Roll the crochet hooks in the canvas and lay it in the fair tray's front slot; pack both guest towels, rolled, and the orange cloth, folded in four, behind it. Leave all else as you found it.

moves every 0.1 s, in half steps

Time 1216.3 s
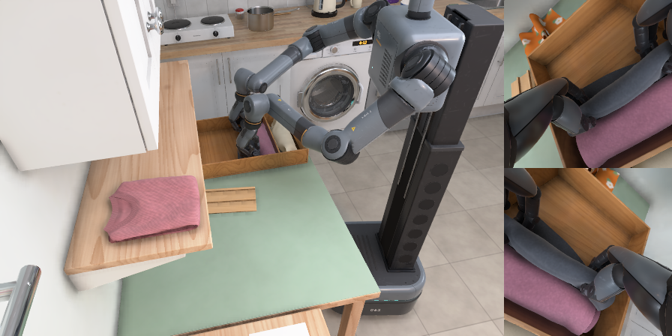C539 R483707568543590505411543483005t517536623i525558624m506557623r486543557e558633618 L491707528542590512589457517009t517465623i525440624m506439623r486457557e557655461

R496498500500500502500t500501499i500501500m500503500r500497506 L498498498500500504500i500505499
R494498501498500504500t499494501i501506501m500508501r500499507 L496498498t501493498i500503500m500502500r500501502
R494498499498500504500i500504501m500505501r500498507 L494498499498500504500t501500500i500498501m500499501r500501505
R494500499498500504500t500489501i501508501m500510501r500499505 L494498499498500504500t500509500i501492500m500493501r500502509
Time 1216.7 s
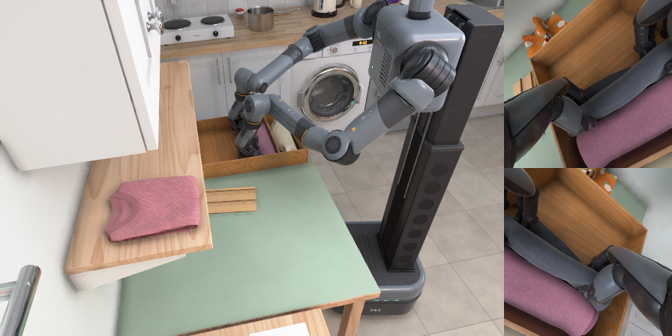C539 R482707568541591504410541483015t517532624i525563625m506563624r487541564e558633619 L490707528539591511590459517011t517467623i525439625m506438624r487458559e557656461

R494500499498500504500t500496500i500502500m500502500 L494500499500500504500t500505500i500496500m500497501r500502507
R494500499499500506500t500494500i501506500m500506500 L494500499499500506500t500509500i501492500m500493501r500501505
R494498499499500508500t500499500i500501500m500501500 L494498499499500508500t500504500i500497500m500497500
R494498499499502508500t500494500i501506500m500506500 L494498499499500508500t500507500i501493500m500493500
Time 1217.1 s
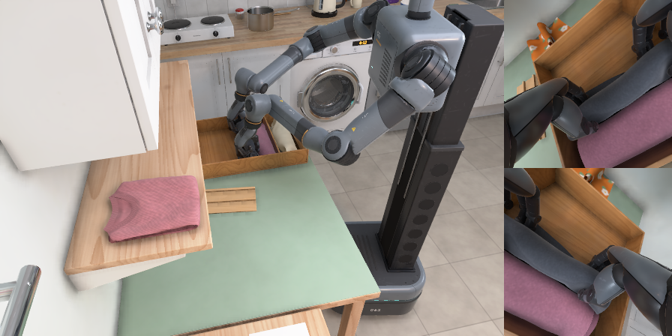C539 R480707567536593503409536482027t517525624i526569625m506569625r487540567e559633619 L488707527535593511592464517028t517475623i526431625m506431625r487460566e557656460

R494500499499502508500t500499500i500501500m500501500 L494500499499500508500t500502500i500499500m500498500
R492500499499500508500t500494500i501506500m500506500 L492500499499500508500t500506500i501494500m500494500
R492498499499498508500t500499500i500501500m500501500 L492500499499500508500t500503500i500498500m500498500
R492498497499500508500t500494500i501506500m500506500 L492500499499500508500t500506500i501494500m500494500
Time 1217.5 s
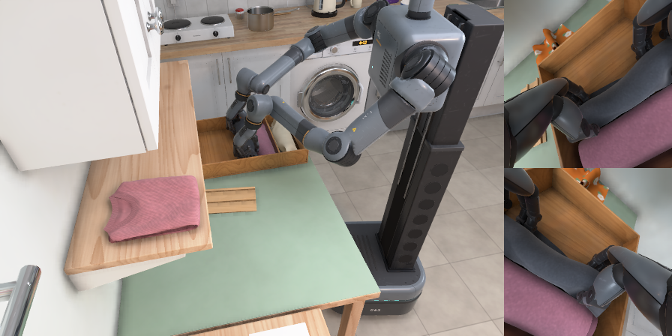C539 R478707567531595503406531482036t517521624i526574625m506574625r487540567e560634620 L486707527529595510594470517039t517481623i526426625m506425625r487460567e557656459

R494500499499500508500t500499500i500501500m500501500 L492500499499500506500t500502500i500498500m500498500
R494500499499500508500t500494500i501506500m500506500 L494498497497500508500t500506500i501494500m500494500
R494498499499500508500t500498500i500501500m500501500 L494498499497500508500t500502500i500498500m500498500e497496492
R494494499497500508500t500494500i501506500m500506500 L494494499499500508500t500505500i500496500m500496500
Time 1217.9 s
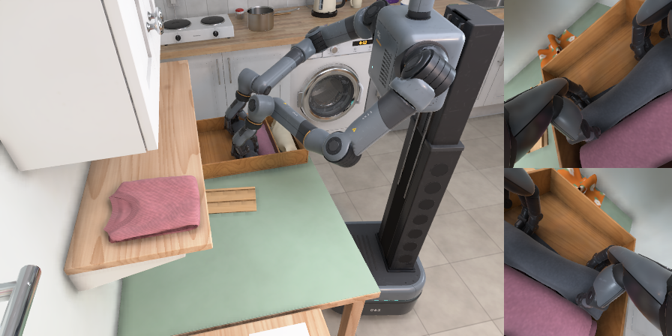C539 R476707567525597502405525482045t517516624i526578625m506578625r487540567e561635620 L484707527524597508595475518048t517485623i527421625m506420625r487460567e557656458

R494488499497500508500t500499500i500501500m500501500 L492486499499500508500t500502500i500498500m500498500
R494480499499500508500t500495500i500504500m500504500 L494480499499500508500t500503500i500497500m500497500
R494472499499500508500t500498500i500501500m500501500 L496474498499500508500
R496468498499500508500t500496500i500503500m500503500e503484512 L496470498499500508500t500503500i500498500m500498500
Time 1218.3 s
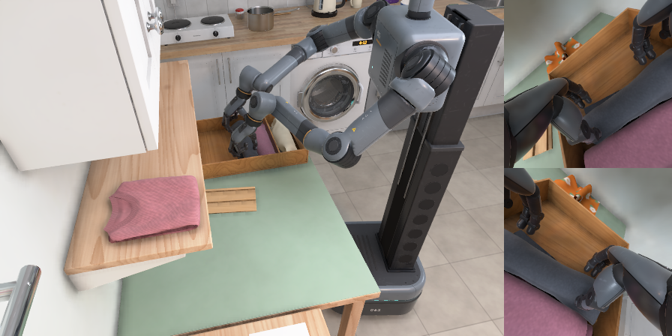C539 R475703566518598500403518482052t516512624i527581625m506582625r487540567e563634622 L482703526517598507597482518054t517488623i527418625m506418625r487460567e557655457

R498466498499500508500 L498466498499500508500t500502500
R500466500497500510500 L500464500497500510500t500501500
R502466502497500512500t500501500i500500499m500499500 L502466500497500512500t500499500i500501500m500501500
R504464502497500514500i500499500m500499500 L504464502497500514500
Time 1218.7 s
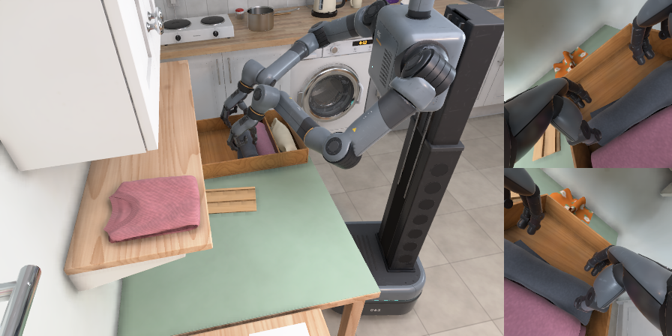C539 R474695566511599499402510481056t516510624i527583625m506583625r487540567e565631626 L482695526509599506598490518056t516490623i527417625m506417625r487460567e557654455

R506462501496500517500 L506462501496500517500m500501500
R508460501496500517500t500504499i500498500m500498499 L508460501496500517500t500495500i500502500m500502500r500500499
R510458501498500516500t500501500m500498500 L510458501498500516500t500499500i500501500m500501500r500500501
R510460501497500514500t500502500i500498500m500498500 L510460501497500514500t500496500i500502500m500502500r500500499
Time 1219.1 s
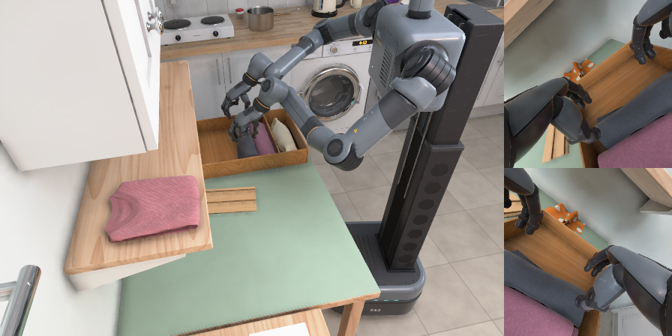C539 R475686566498600496402497482051t517514624i527581625m506581624r487540567e570630630 L483686526497600503598503518052t517487623i527419625m506419625r487460566e557655453

R508464501497500512500i500499500m500500501 L508464501497500512500t501500500i500501500m500501500r500500501
R506470501497500510500t501500500 L506470501497500510500t501500500e493494493
R506474501499500508500t500499500 L506474501497500508500t500501500
R506480501499500506500m500499500 L506480501499500506500
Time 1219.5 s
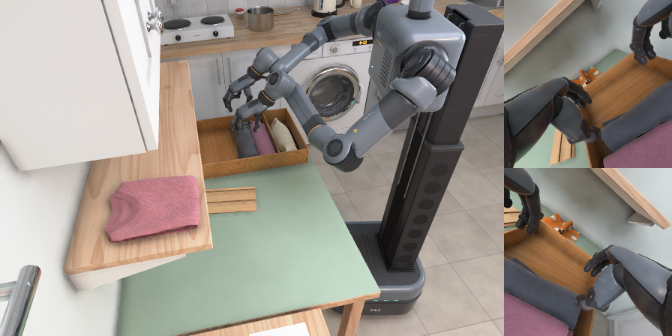C539 R477679567489599495402489482050t517513624i527580625m506581625r487540567e574628633 L485679527488599501598511518051t517487623i527420625m506419625r487460567e556654452

R504486502498500504500m500499499 L504486500500500504500r500500499
R502492500 L502492500
R500498500500500502500 L500498500500500502500
R500500500
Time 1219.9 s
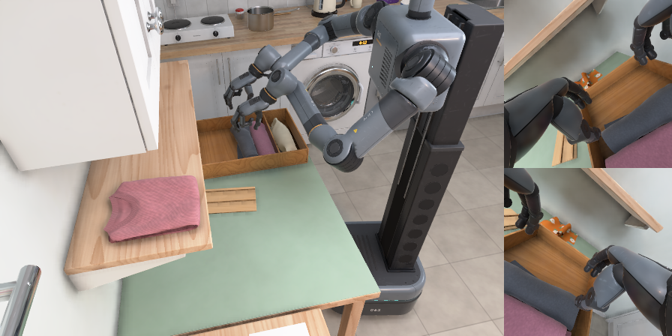C539 R477677567487599494403486482050t517513624i527580625m506580624r487540567e575628634 L485677527486599501597513518051t517487623i527420625m506419625r487460567e557654451

hold
L502498500t500499500m500501500
R502498502502498500500 L504496496502502500500
R504496504506496501500t500501500 L505494489504506502500
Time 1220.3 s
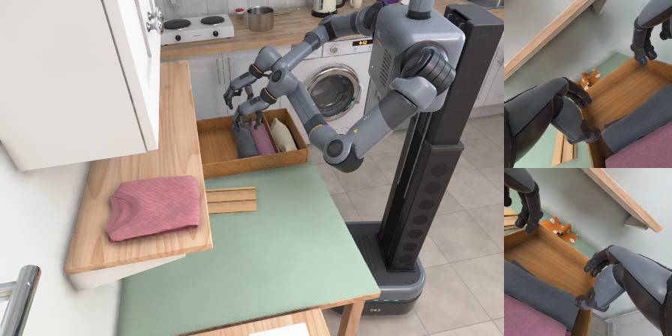C539 R477677567487599495403486481050t517513624i527580625m506580624r487540567e576628634 L485677527486599502597514518050t517486623i527420625m506420625r487460566e557654451

R507492505508496503500 L506492483506508501500
R509488507510494503500 L508488477508510503500
R511486511515492505500 L511484473512516503500i500501500m500501500
R513486513517490506500 L513482469515518505500t500499500i500502500
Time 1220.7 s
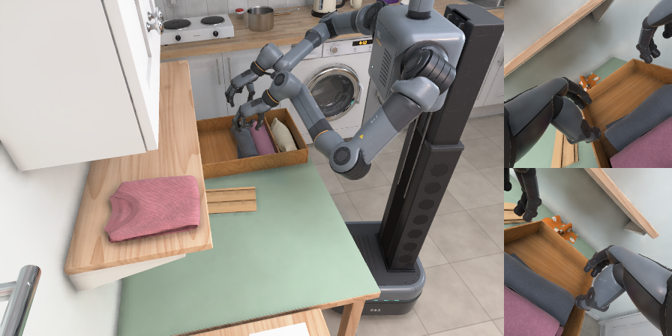C539 R479675569484599502404485475050t517514624i527580625m506580624r487540567e577625636 L487675522484598510598515510049t517486623i527420625m506420625r487460566e561655442

R516484514521488506500i500499500m500499500e507472513 L514480462519520504500t500496500m500502500
R518482516523486506500 L518476458521522506500t500498500i500502500
R518478518523486508500 L520476456521524506500t500497500i500502500m500502500e548486423
R520480518523486508500 L518476456519524506500t499500500m500501500
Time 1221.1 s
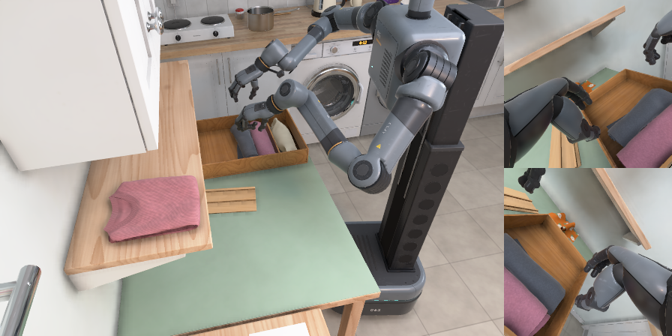C539 R482671573478596516408485464049t517514624i526579625m506579624r487540567e579619639 L491670514484595527598518496045t517483623i526422625m506422625r487460566e571653426

R518482518523486506500t500501500 L518476458519524506500
R518482518523486506500t500501500 L518476458521524504500t500500501m500501500
R518480518523486508500t500504500i500498500m500498500r500500499 L516476456521524504500t501500500i500501500
R518480518523486508500t500501500i500499500m500499500r500501500 L516476456521524506500
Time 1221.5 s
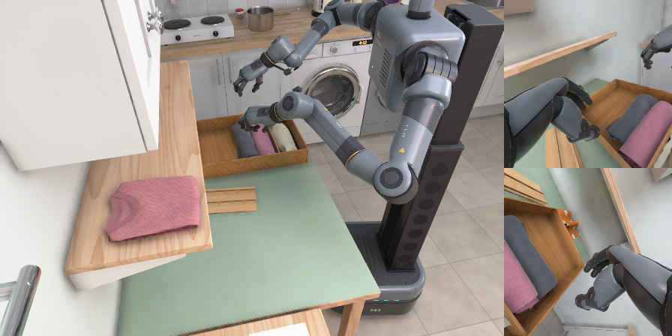C539 R486667578470591530413488451047t517515624i526579625m506579624r487540567e582614641 L494664505487589543595524481043t517483624i526423625m506424625r487460566e582647412

R518482518523486508500 L518476458521524506500t500499500i500501500m500501500
R518482518523486508500 L518478460521526506500
R518482520523486508500 L516478460521526506500t500495500i500502500m500502500
R518484520523488506500 L516478462519524504500t500498500m500501500
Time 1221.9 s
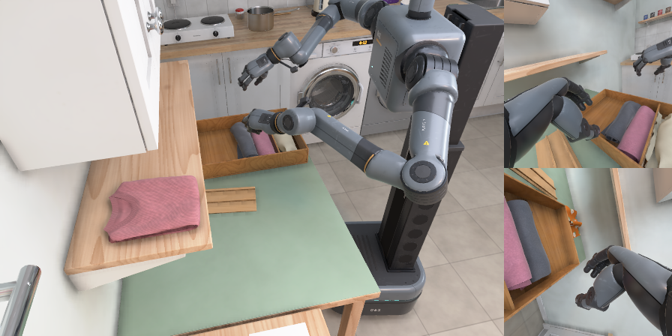C539 R490662582461582541420492440046t517516624i526578625m506578624r487541567e587608644 L498659497492581558589532467041t517482624i526424625m506425625r487460566e590632399

R514488515519490504500 L513482469514518503500e500388462
R509490511512492503500 L507488475512512501500e494404477
R509492509510494503500 L506490479510510501500e495432488
R509492509510494503500 L504492479508510501500e501462494
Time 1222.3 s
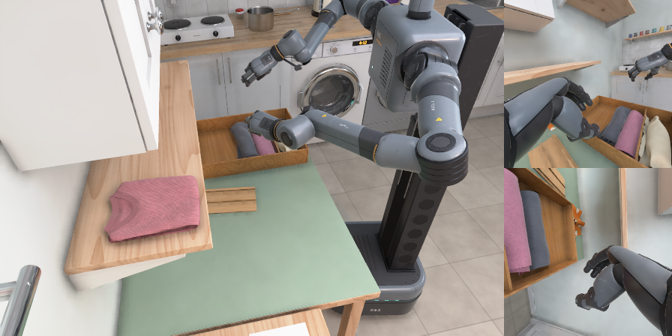C539 R492660585456576548424497435046t517516624i526578625m506578624r487541567e589604645 L501655491497575566584538461038t517480624i526425625m506425625r487460566e590612393

R509492509510494503500i500499500 L506490481508512501500e508494497
R507492507510494503500t500501500 L510488485510512501500e512512499
R507494505508496503500 L511488489508510501500
R504496504504498502500 L505492493506506501500
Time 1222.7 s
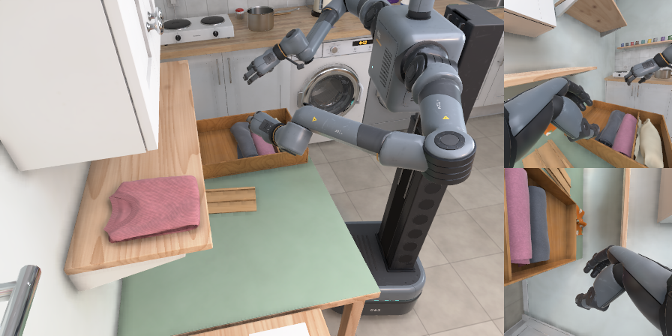C539 R494658587452571551427500431045t517516624i526577625m506578624r487541567e591601645 L502653487501571571580542457038t517480624i526425625m506425625r487460566e592613393

hold
hold
hold
hold
B500500501
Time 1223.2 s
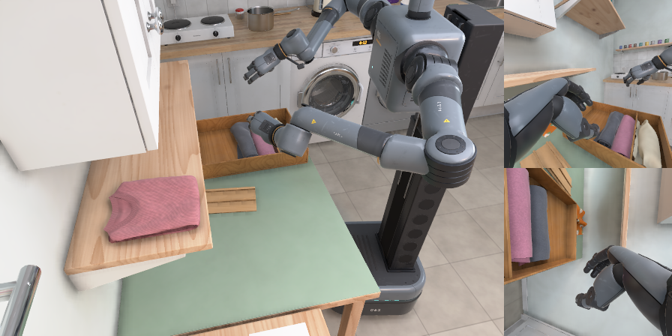C539 R494658587452571551427500431045t517516624i526577625m506578624r487541567e592601645 L502652487502570572580542457038t517480624i526425625m506425625r487460566e593615393

B500500509
B500500523
B500500539
R500498496 L502500496 B500500552
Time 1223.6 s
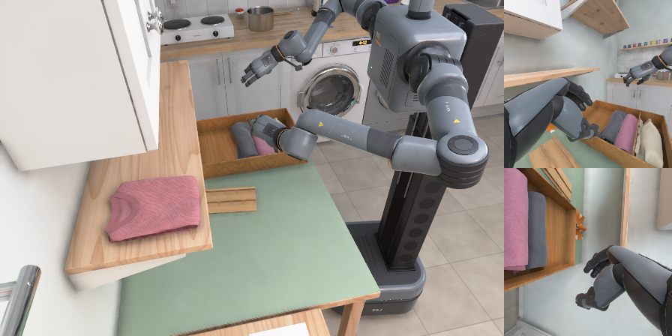C539 R490658579449571548432500427045t517516624i526577625m506578624r487541567e584601643 L504652480498570572582542462038t517480624i526425625m506425625r487460566e601615391

R499498494 L501500494 B500500562
B500500568
B500500572
R500500500 L502500500 B500500572
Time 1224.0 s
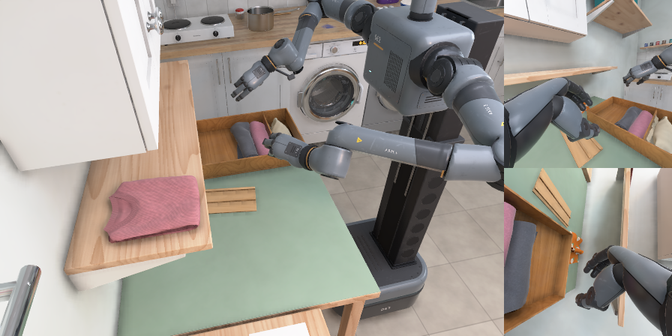C539 R481658550440571537448500415045t517516624i526577625m506578624r487541567e560601632 L515653455483570570588542479038t517480624i526425625m506425625r487460566e627615388

R500500500500498500500 B500500570
B500500563
B500500554
R500500502 L498500502 B500500542
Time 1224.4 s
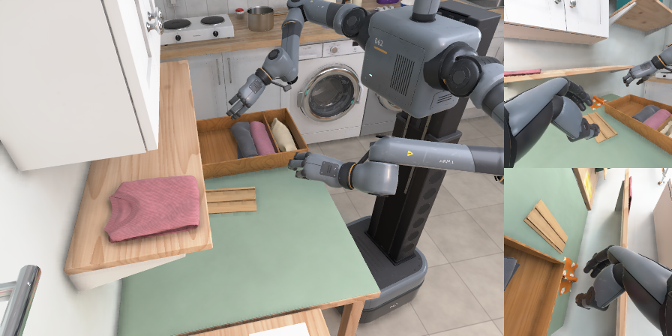C539 R477658521434571524466500406045t517516624i526577625m506578624r487541567e539601616 L530653434470569565591542497038t517480624i526425625m506425625r487460566e652615391

R500500504 B500500528
L498498504 B500500513
R498500504500502500500 L498498504
R498500504
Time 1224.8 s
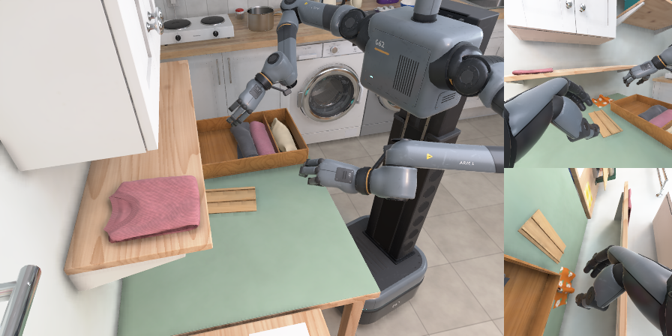C539 R478658513433571521471501404045t517516624i526577625m506578624r487541567e534601611 L534652430466569564591542502038t517480624i526425625m506425625r487460566e659615392

hold
hold
hold
R500502500 L500502500
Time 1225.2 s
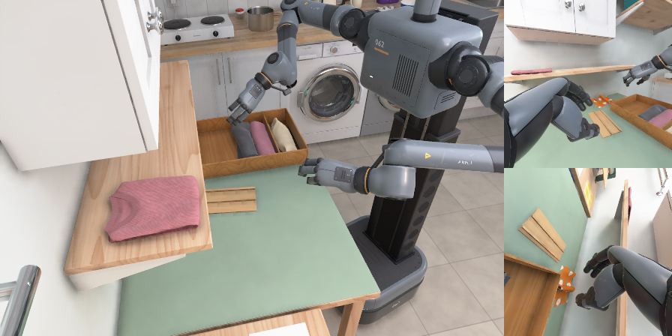C539 R477658514433571521470501405045t517516624i526577625m506578624r487541567e534601612 L534652430467570564591542501038t517480624i526425625m506425625r487460566e659615392

R500512500e500512500 L500512500e500512500
R500528500e500528500 L500526500e500528500
R500542500e500542500 L500542500e500542500
R500550500e500548500 L500550500e500550500
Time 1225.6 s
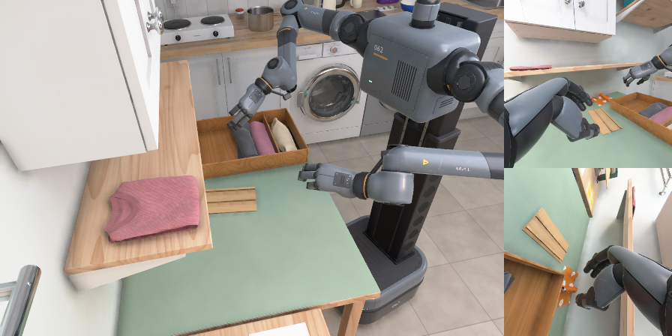C539 R478663514433571521470501405045t517516624i526577625m506578624r487541567e534607612 L534658430467570564591542501038t517480624i526425625m506425625r487460566e659620392

R500554500e500552500 L500556500e500552502
R500544500e500544500 L500546500e500544500
R500538500e500540500 L500538500e500538500
R500534500e500536500 L500534500e500536500
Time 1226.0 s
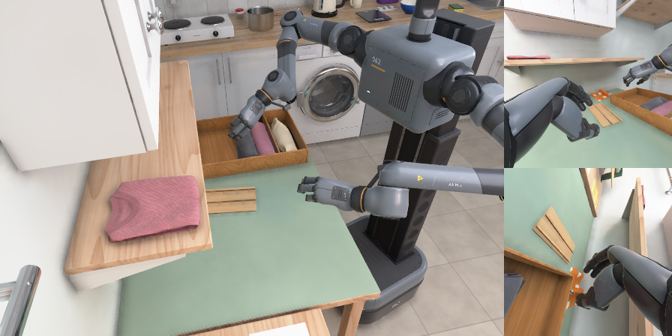C539 R477674513433571521470501405045t517516624i526577625m506578624r487541567e534617612 L534669430467570564591542501038t517480624i526425625m506425625r487460566e659631393

R500528500e500528500 L500528500e500530498
R500514500e502516502 Le502516498
hold
hold
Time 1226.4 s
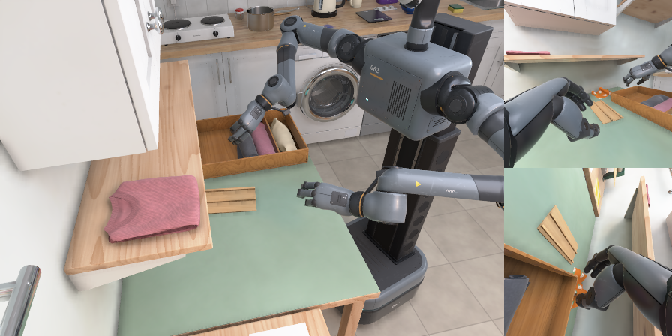C539 R477677513433571521470501405045t517516624i526577625m506578624r487541567e534621612 L534672430467570564591542502038t517480624i526425625m506425625r487460566e659634392

hold
hold
R492502499
R484504500
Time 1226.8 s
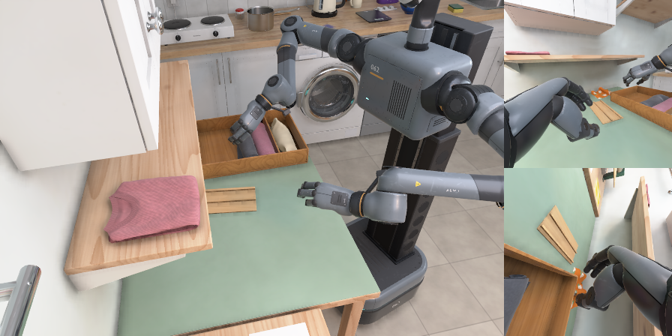C539 R477678513433571521470501405045t517516624i526577625m506578624r487541567e534621612 L534672430467570564591542502038t517480624i526425625m506425625r487460566e659634392

R476504499
R468504499500500498500
R459506496498498498500
R451510497498498498500
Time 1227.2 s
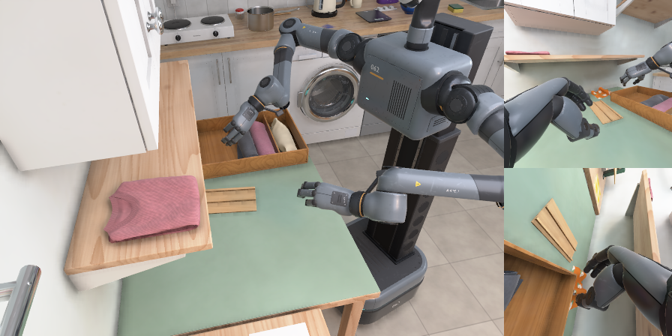C539 R470679513433572521471500404045t517516624i526577625m506578624r487541567e532623610 L534672430467570564591542502038t517480624i526425625m506425625r487460566e659634392

R441512498500498498500
R437514496500498498500
R435516497498498498500
R437516496498498498500
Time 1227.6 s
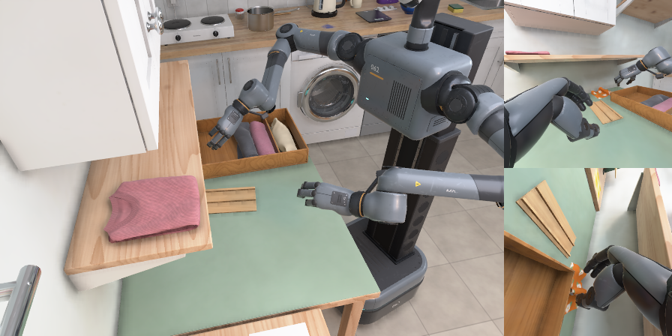C539 R458681512434573520472501404045t517516624i526577625m506578624r487541567e529627606 L534672430467570564591542502038t517480624i526425625m506425625r487460566e659634392

R437516496500498498500
R437516496500498498500
R439518498498498498500
R441518498498498498500
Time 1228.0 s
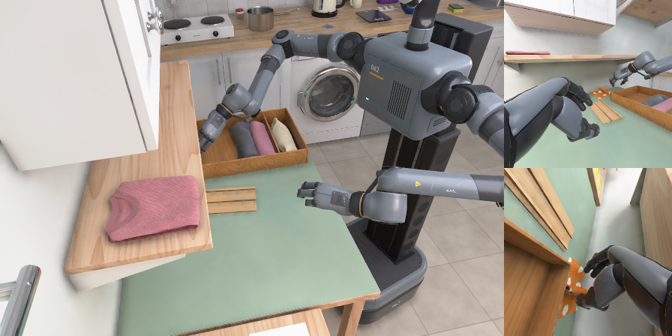C539 R442686511436574518473500404045t517516624i526577625m506578624r487541567e525631601 L534672430467570564591542502038t517480624i526425625m506425625r487460566e659634392

R443520498500498496500
R443520498500498496500
R444522500498498496500
R446524500498498496500
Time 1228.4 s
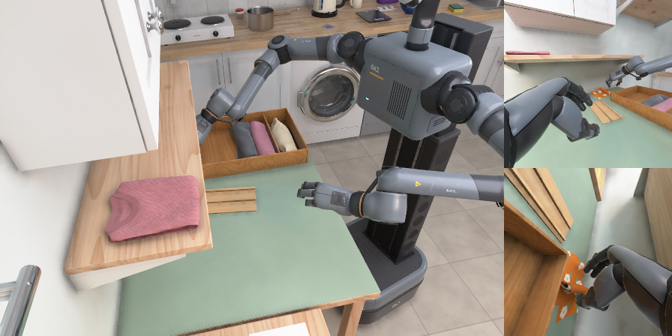C539 R430691511438577516475500403045t517516624i526577625m506578624r487541567e520633593 L534672430467570564591542502038t517480624i526425625m506425625r487460566e659634392

R452522499500498496500
R458518500500498498500
R466516500498498498500
R474514501
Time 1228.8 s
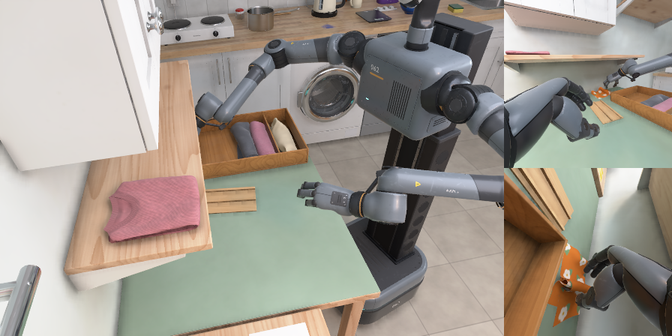C539 R420695511440578515476500403045t517516624i526577625m506578624r487541567e517634586 L534672430467570564591542502038t517480624i526425625m506425625r487460566e659634392

R480510500500498498500
R488508499
R494502501
hold
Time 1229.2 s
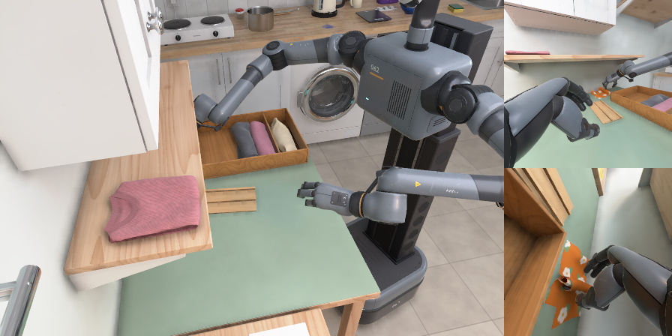C539 R417697511440579514477500403045t517516624i526577625m506578624r487541567e515634583 L534672430467570564591542502038t517480624i526425625m506425625r487460566e659635392

hold
R500502500
R496506500
R496510498
R496510498
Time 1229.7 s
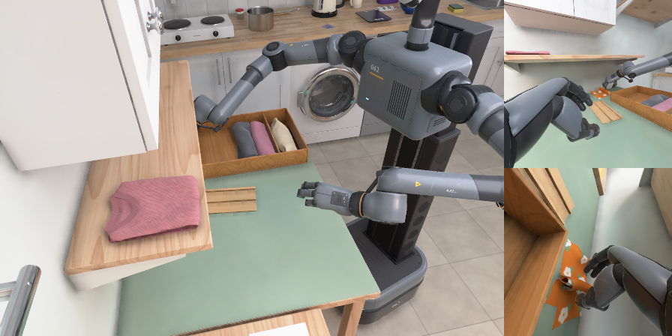C539 R416698511440579514477500403045t517516624i526577625m506578624r487541567e515635582 L534672430467570564591542502038t517480624i526425625m506425625r487460566e659635392

R496510500
R494508501
R494508501e495496490
R496508498
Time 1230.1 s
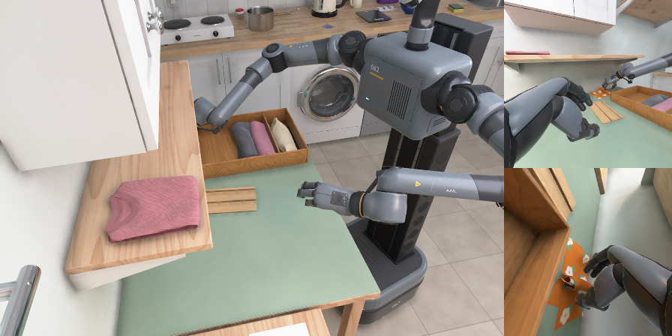C539 R415700511440579514477500403045t517516624i526577625m506578624r487541567e515635581 L534672430467570564591542502038t517480624i526425625m506425625r487460566e659634392

R496510500
R496512500500500498500
R494510501
R494508501
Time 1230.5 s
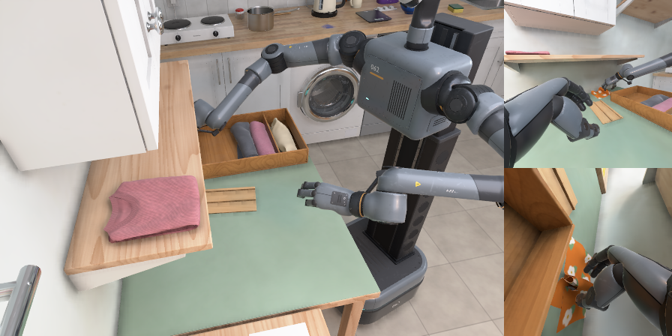C539 R414703511441579514477500403045t517516624i526577625m506578624r487541567e514635579 L534672430467570564591542502038t517480624i526425625m506425625r487460566e659634392

R496510500
R496510498
R496510500
R494508501
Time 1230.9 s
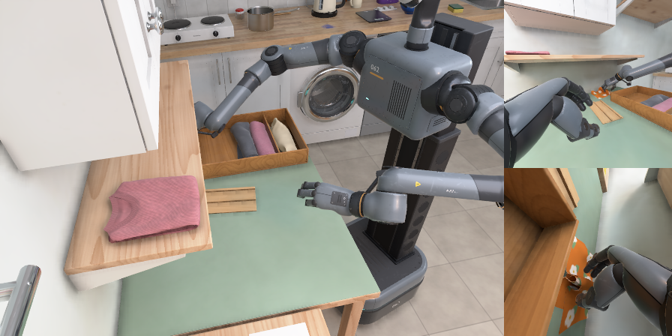C539 R413705511441579514477500403045t517516624i526577625m506578624r487541567e514637577 L534672430467570564591542502038t517480624i526425625m506425625r487460566e659634392

R496510498
R496510498
R496510500
R494508501
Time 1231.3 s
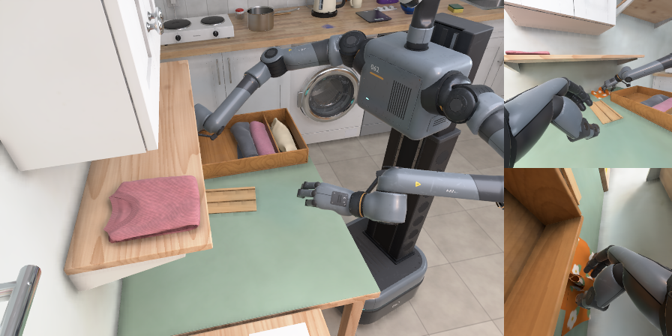C539 R412707511441579514477500403045t517516624i526577625m506578624r487541567e513638575 L534672430467570564591542502038t517480624i526425625m506425625r487460566e659634392

R494508501
R496510498
R496510500
R496506500500500498500
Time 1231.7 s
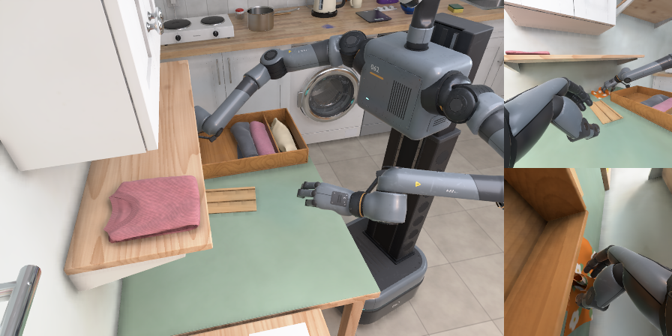C539 R411709511441579514477500403045t517516624i526577625m506578624r487541567e513638573 L534672430467570564591542502038t517480624i526425625m506425625r487460566e659634392

R498502500
hold
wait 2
R500500500t500501500i500499500
Rt500505500i500497500m500498500r500500499
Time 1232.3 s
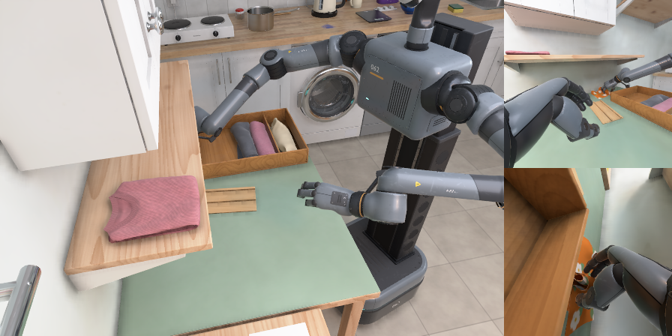C539 R411710511442580514477500403044t517517624i526577625m506578624r487541567e513638572 L534672430467570564591542502038t517480624i526425625m506425625r487460566e659635392

R500500500t500502500i500498500r500499500
Rt500503500i500498500
R500500500t500507499i500496500m500496500r500500498
Rt500502500i500498500r500501500
Rt500504500i500497500m500498500
